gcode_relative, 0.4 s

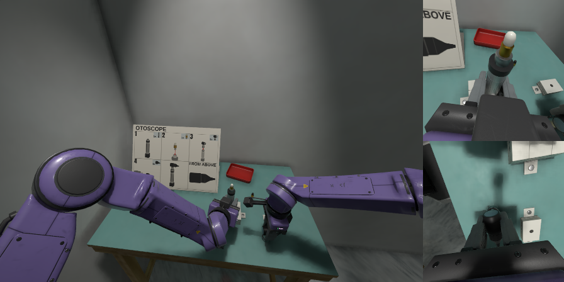R 437 -208 50, 1 1 -100, 100 -9 1, 29. L 542 -87 78, 81 -38 -46, -42 -91 0, 30. Camera 139 -2 616, 84 -2 -54, -2 -100 0

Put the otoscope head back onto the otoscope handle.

T1 G91 G1 X0.1 Y0.1 Z10.0 A0.0 B0.0 C0.0 S18.8
T2 G91 G1 X0.0 Y0.0 Z0.0 A0.0 B0.0 C0.0 S20.0
